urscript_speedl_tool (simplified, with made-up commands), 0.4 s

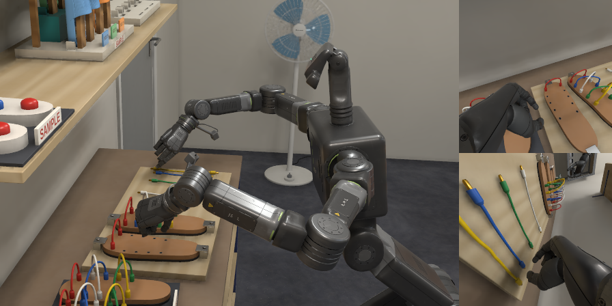R -208 851 2041, -61 79 7, -11 0 -99, 10, tips 15 29 124, 15 64 125, 7 43 75, -10 41 66, -22 39 59. L -155 760 1417, 5 88 47, 99 0 -10, 9, tips 15 -29 124, 15 -64 125, 6 -43 74, -10 -40 66, -22 -39 59. Base. Camera 911, 1 37 93, 100 -3 0

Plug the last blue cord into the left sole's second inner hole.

right: speedl(in_tool([0.041, 0.000, 0.047, -0.04, 0.00, -0.05]), a=5)
right: rq_move(245)
right: set_thumb([0.000, 0.006, 0.000])
right: set_index([0.000, -0.003, 0.000])
right: set_middle([0.000, 0.000, -0.001])
right: set_ring([0.000, -0.003, 0.000])
right: set_little([0.000, 0.000, 0.000])
left: speedl(in_tool([0.000, 0.000, 0.000, 0.00, 0.00, 0.00]), a=5)
left: rq_move(230)
left: set_thumb([0.000, 0.000, 0.000])
left: set_index([0.000, 0.000, 0.000])
left: set_middle([0.000, 0.000, 0.000])
left: set_ring([0.000, 0.000, 0.000])
left: set_little([0.000, 0.000, 0.000])
set_base([0.000, 0.000, 0.000])
